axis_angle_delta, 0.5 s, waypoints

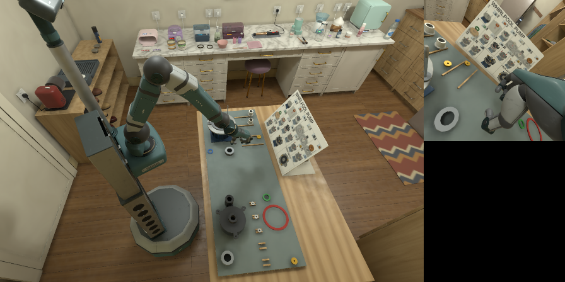R 512 -216 1028, 0 1 -100, 89 -46 -1, 28, tips 15 17 110, 16 77 113, 6 43 73. Base. Camera 6 -718 1921, 34 53 -78, 84 -54 0

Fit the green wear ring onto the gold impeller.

position: -2.2 -18.6 -7.2; rotation: -0.03 -0.01 -1.00 16.8; gripper: 2.9; thumb: 0.0 -0.1 -0.2; index: 0.1 0.1 -0.6; middle: 0.0 0.0 0.2
base: 0.0 0.0 0.0
